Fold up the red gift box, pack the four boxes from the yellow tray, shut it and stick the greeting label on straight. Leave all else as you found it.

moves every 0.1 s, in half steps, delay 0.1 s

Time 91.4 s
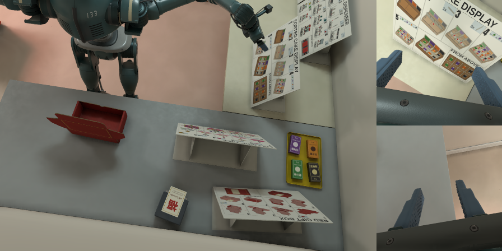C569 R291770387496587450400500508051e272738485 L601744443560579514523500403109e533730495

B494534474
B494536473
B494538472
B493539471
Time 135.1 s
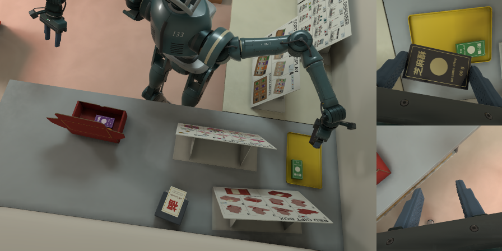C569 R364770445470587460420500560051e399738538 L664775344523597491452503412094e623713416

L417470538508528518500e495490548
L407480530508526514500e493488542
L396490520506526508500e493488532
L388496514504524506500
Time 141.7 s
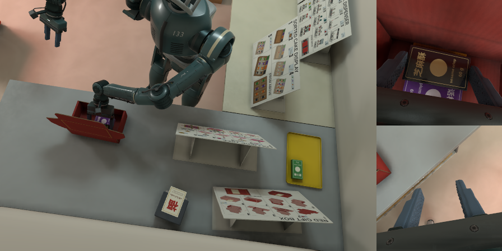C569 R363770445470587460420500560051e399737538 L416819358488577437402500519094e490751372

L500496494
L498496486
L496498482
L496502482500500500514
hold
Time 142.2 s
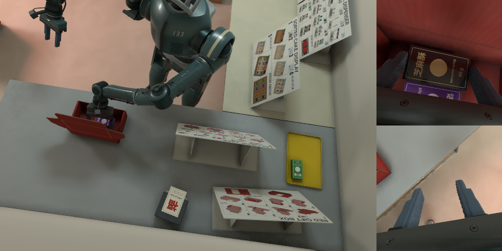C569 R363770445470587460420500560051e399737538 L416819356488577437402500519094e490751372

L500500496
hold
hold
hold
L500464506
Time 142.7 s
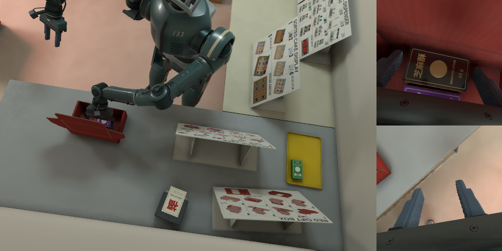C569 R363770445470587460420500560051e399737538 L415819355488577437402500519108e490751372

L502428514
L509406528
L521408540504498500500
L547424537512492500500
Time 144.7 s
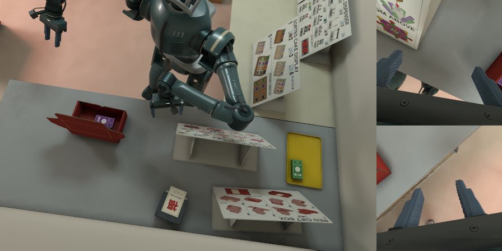C569 R364770445470587460420500560051e399738538 L499777363502598483401499483108e567730344

L614482480506494500500
L614480480506494500500
L612480480506492500500
L612482480506490500500
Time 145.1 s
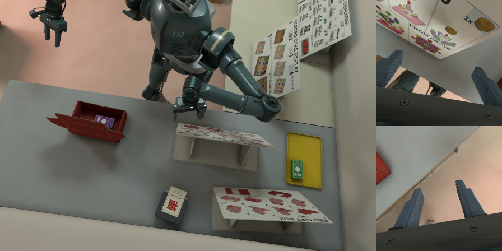C569 R364770445470587460420500560051e399738538 L523773359502599487402499479108e595733356

L614484482504490498500
L614486484502488498500
L614486488502484498500
L614490490500482498500
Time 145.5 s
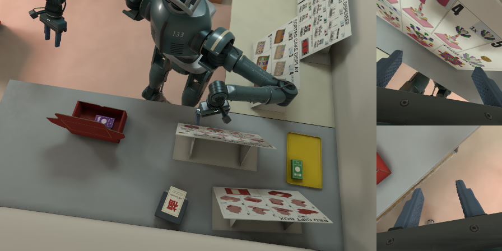C569 R363770445470587460420500560051e399738538 L546769356502599490404500472108e614737377

L616492490500480496500e550508607
L616494492498478496500e540486613
Re500498500 L616494494496476496500e530466617
L616494494496476496500e520450618
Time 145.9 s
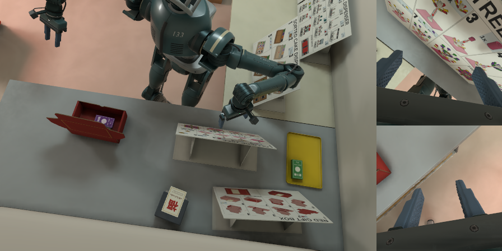C569 R363770445470587460420500560051e399738538 L570768354505599491409501459108e625739399

L618494494496478496500e508446608
L618492494496478496500e500462586
L616492494494476496500e497486566
L616494494496476496500e497498548
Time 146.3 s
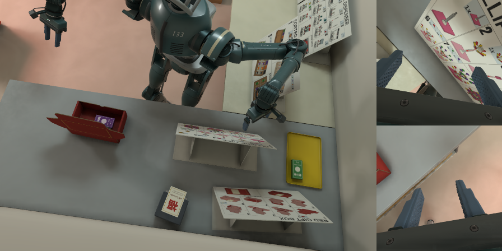C569 R363770445470587460420500560051e399738538 L591767353508599489416501446108e627730421

L616494494496476496500e497500534
L614496494496476496500e497500526
Re500494500 L612500490496476496500e498500516
L606508484496476494500e500500500
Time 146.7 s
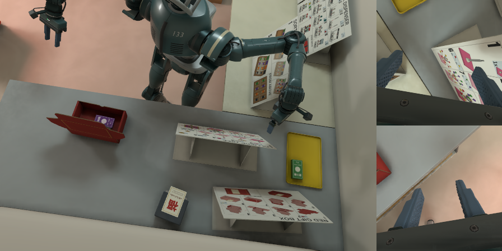C569 R363770445470587460420500560051e399738538 L618765352513598488428501431108e626729430

L596516474496476494500e502498488
L583528464496474494500e503504472
L575536454496472494500e505508456
L563550443496470492500
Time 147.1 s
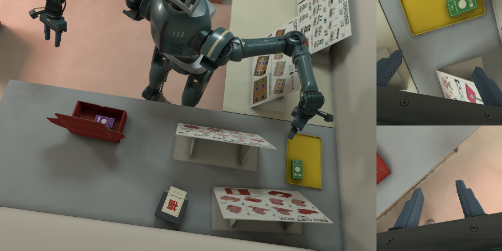C569 R364770445470587460420500560051e399738538 L637767349517598488439501421108e627729428

L553560435496468492500
L543568427496468492500
L538572421496468490500
L534576417496468490500
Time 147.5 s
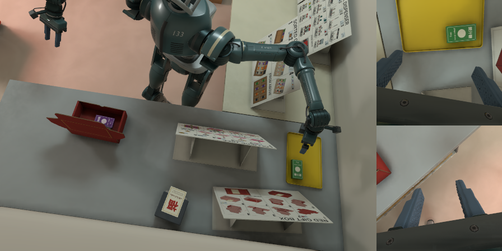C569 R363770445470587460420500560051e399737538 L651779336525596491461501408108e627731415

L532576419496468492500e480524400
L529568427496472492500e476528406
L523556440496476492500
L511532462498486496500
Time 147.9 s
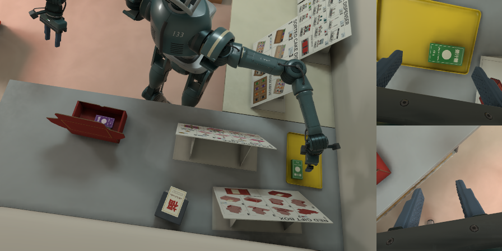C569 R364770445470587460420500560051e399738538 L659795320532595496482501402108e624735395

L502514482498494498500
L496502494
hold
L498506498
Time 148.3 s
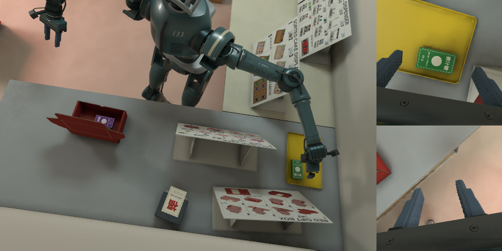C569 R363770445470587460420500560051e399737538 L661799316534594497489500401108e621736389

L498536500
L500570500
L500590500
L500592500
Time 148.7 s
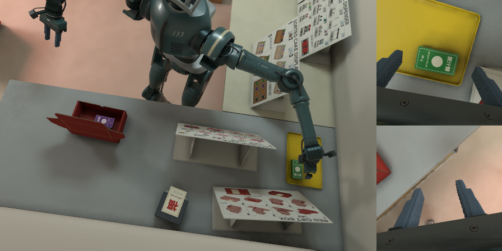C569 R363770445470587460420500560051e399737538 L661806316534594497489500401108e620737387

L498580502
L500560502
L500536500
L500518500
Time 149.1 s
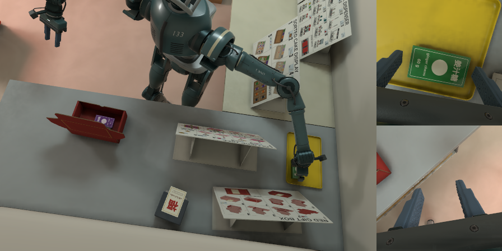C569 R363770445470587460420500560051e399737538 L661822316534594496489500401108e617739381

L500508500
hold
hold
L500500500500500500472
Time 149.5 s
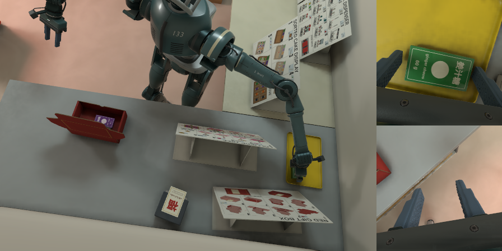C569 R363770445470587460420500560051e399737538 L661825316534594496489500401108e616739379

hold
hold
hold
hold
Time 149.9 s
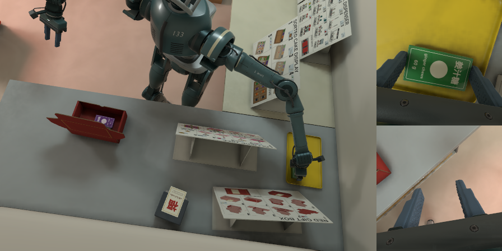C569 R363770445470587460420500560051e399737538 L661825316534594496489500401095e616739379

hold
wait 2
L500466500
L498430502502502500500e523496540
L496404510502506502500
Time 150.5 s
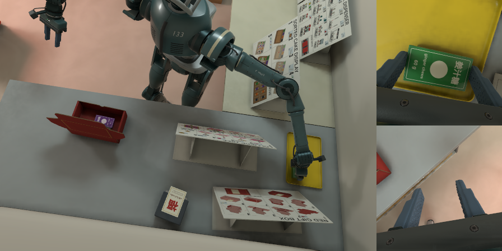C569 R364770444470587460420500560051e399737538 L661821316534594496488500401094e617739381

L490402522502514504500
L481410544504528506500
L471422565506542508500
L464430579506552512500e526480611
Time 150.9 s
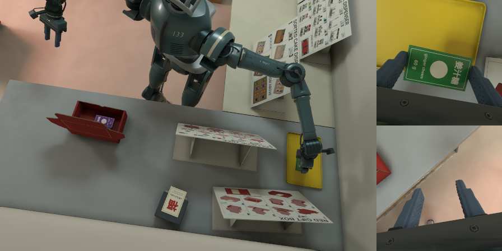C569 R363770445470587460420500560051e399738538 L658802322531595494474502403094e623736395

L460434585508554514500e518486608
L458436587510556514500e510490600
L456438585510556514500
L448444579508552512500
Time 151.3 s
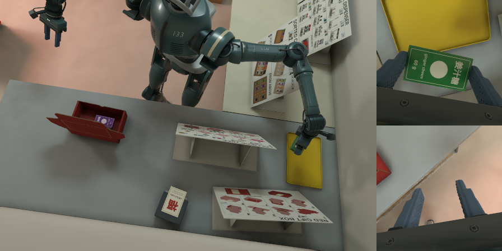C569 R363770445470587460420500560051e399737538 L651789337521597489444503417094e627732417

L439448569508546510500
L429456557506540510500
L421462546506536510500e493496542
L411470534506530508500e495498530
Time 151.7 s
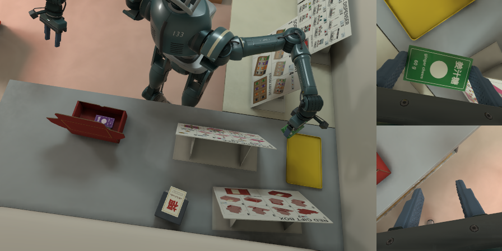C569 R363770445470587460420500560051e399737538 L637778353510599489418502443094e626729432

L400478524504526506500e496498514
L392486512504520504500e500498498
L386490504502516502500
L382492500502514502500
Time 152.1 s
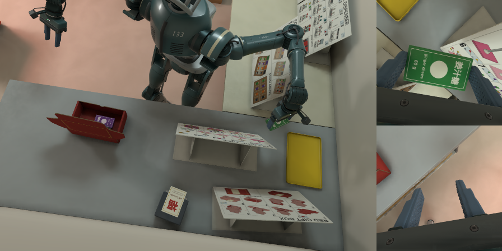C569 R363770445470587460420500560051e399738538 L620773356506599489410501456094e625728436

L380492500502512502500
L382492500502512502500e505496442
L382492498502512502500
L382492498502514504500
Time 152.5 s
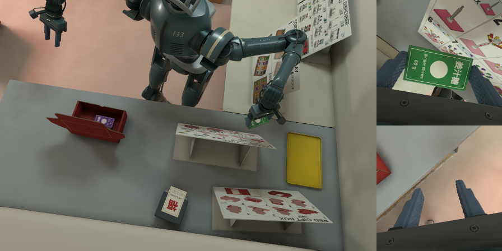C569 R363770445470587460420500560051e399738538 L593771356505599490406501466094e626726428

L384492500502514502500
L384492500502512502500
L382492500502512502500e482512376
L384494500502512502500e469526365
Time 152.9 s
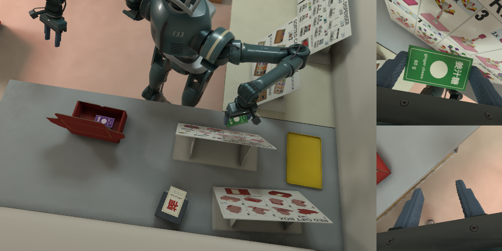C569 R363770445470587460420500560051e399738538 L569769356503600491403501474094e626725410

L386496502502512502500
L386500508502510502500
L386504512500508502500
L388510516500508500500
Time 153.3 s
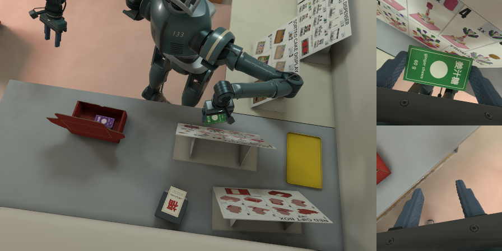C569 R364770445470587460420500560051e399737538 L545769357502600492402500482094e617731381

L390514520500506500500
L391520528500504502500e380544402
L393524532498502502500e382520422
L395526534e383496438
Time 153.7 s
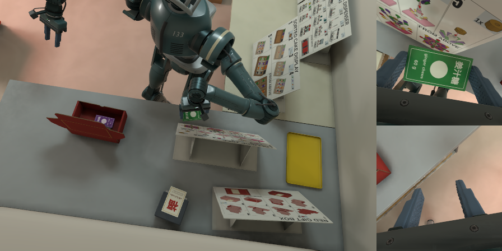C569 R363770445470587460420500560051e399737538 L522772361502600491401500485094e594742356

L393526536498502500500e381478448
L395528536e385466460
L395530536498502502500e383474470
L395528536498502502500e382488482
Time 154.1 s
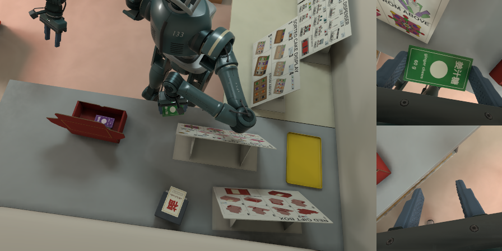C569 R363770445470587460420500560051e399737538 L500778368502599490401501486094e569739344

L395528536e378482494
L395528534498504502500e386482502
L393528528498504502500
L392526520496506502500
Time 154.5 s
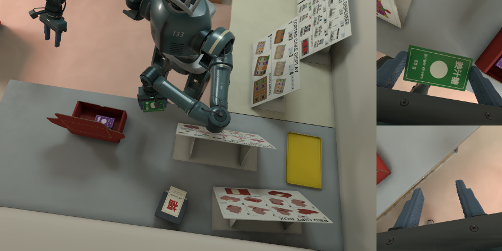C569 R363770445470587460420500560051e399737538 L481783375502599488401501488094e543735342

L390526512494508502500
L390524504492512502500
L390522496490516502500
L390522484488518502500
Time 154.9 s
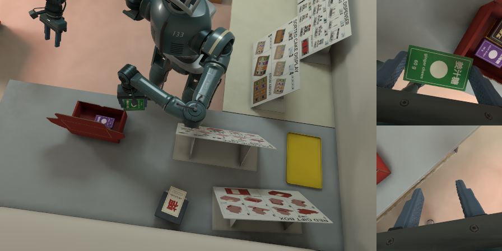C569 R363770445470587460420500560051e399738538 L456789378501599483400500495094e522737347

L388522476486520502500
L387520472486522502500
L389518470486522502500
L397518472486520502500
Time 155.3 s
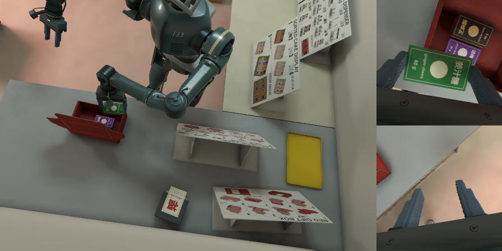C569 R363770445470587460420500560051e399738538 L435793374498597474400500507094e504737357

L413514476488518502500
L450508483492512502500
L482502490
hold
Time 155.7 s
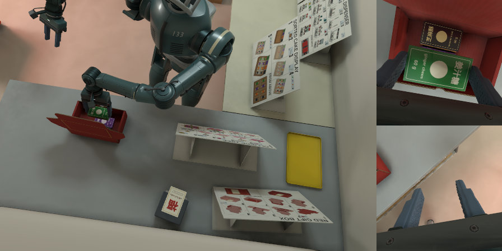C569 R363770445470587460420500560051e399738538 L418796369494594466402501519094e493738367

hold
L500502500
hold
hold
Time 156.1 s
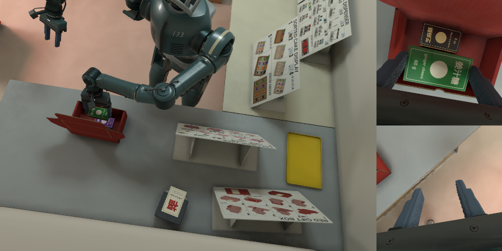C569 R363770445470587460420500560051e399738538 L418796369494594467402500519094e493738366

L498502500
hold
hold
hold
L502534502
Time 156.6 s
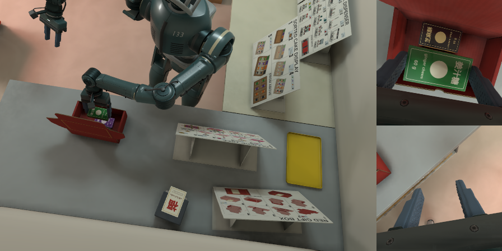C569 R363770445470587460420500560051e399738538 L418796369494594467402500519094e493739367

L502568506
L502590506
L498588504
L500576502
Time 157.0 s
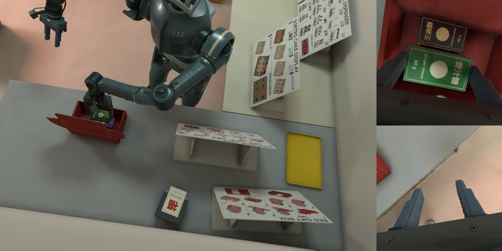C569 R363770445470587460420500560051e399738538 L418808369494594467402500519094e493744368

L500554502500500502514
L500528500
hold
hold
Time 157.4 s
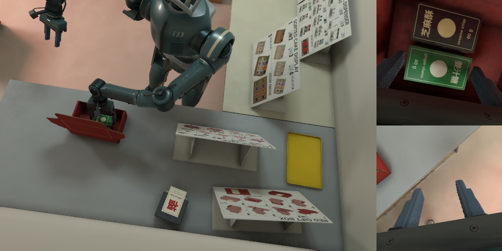C569 R363770445470587460420500560051e399738538 L418819370493594467402500519102e492751369

hold
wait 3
L500498500
hold
L500498500
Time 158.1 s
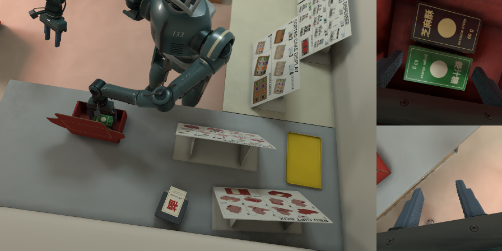C569 R363770445470587460420500560051e399738538 L418819370493594467402500519108e492751369

hold
hold
R512492480502502498504 L500464500
R523484458506504496511 L500428500
R533478437508504494500 L502404504
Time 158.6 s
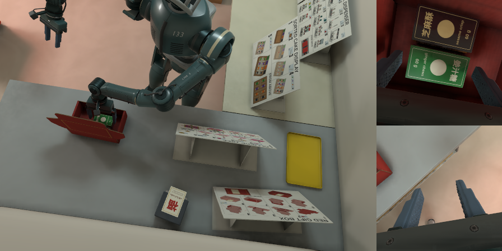C569 R365769442471587461420500560056e398737537 L418814370493594466402499519108e492750369

R535476431510506492508 L506402508502502500488
R537474429510506490500 L516414510504510504500
R539474429510506492506 L526436507506518510477
R541474427510506492500 L536454503508524516500
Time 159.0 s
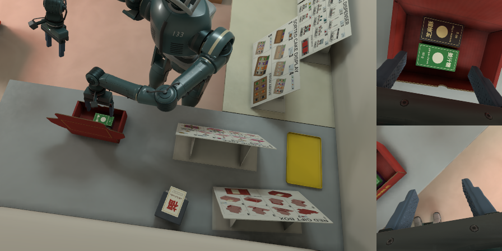C569 R372764428475591468423501564073e388735521 L420796371489594469403497523092e495739365

R541474427510506492507e472476403 L540462503510528518477
R539474427510506492500e480470402 L542466505510530518500
R537472429510506492507 L540464505510530518478
R539474429508506492500 L540464505510530518500
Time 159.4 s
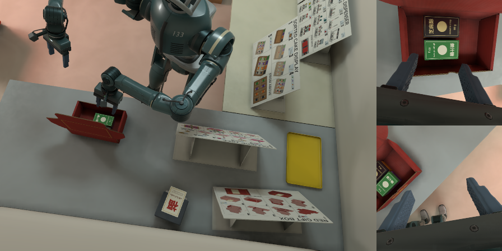C569 R381759413479595476426500567086e382730500 L428788373472593479411483542060e510737353

R539474429508506492506 L542464505510530516478
R539474429508506492500 L544464507510530516500
R539474429510506492506 L542464507510530518480
R535476433508506492500 L540466507510528518500
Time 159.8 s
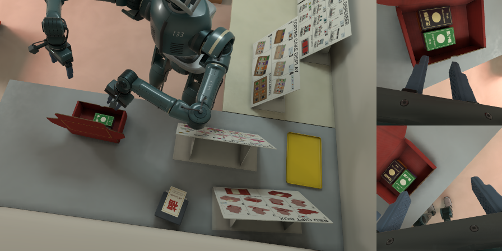C569 R389753399484597483429500570099e382725480 L437780374457590493425469558029e526737346

R531478441508506494500 L536468505510524516500
R517486466 L522480504506514508500
L508494502502506502500
hold
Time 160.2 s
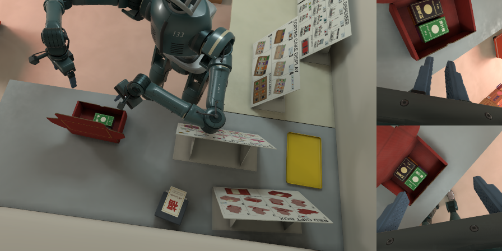C569 R395750389487599489431499572100e386721465 L443775375449586504437459566020e539738343

hold
hold
R502500500
hold
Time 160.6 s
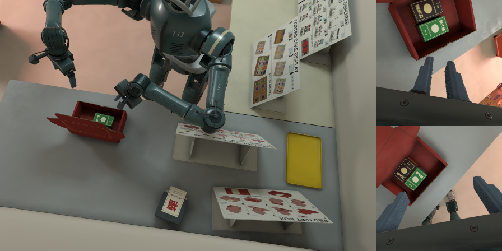C569 R394750389487598488431500572100e386721465 L443775375449586504437459566020e539739343

L500502500
hold
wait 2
B500499502
B500495508
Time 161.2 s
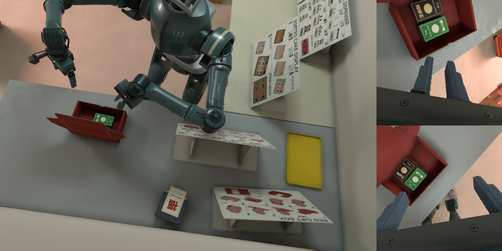C569 R394750389487598488431500572100e386721465 L443775375449586504437459566020e539739343

B500490517
B500484526
B500479535
B501474543
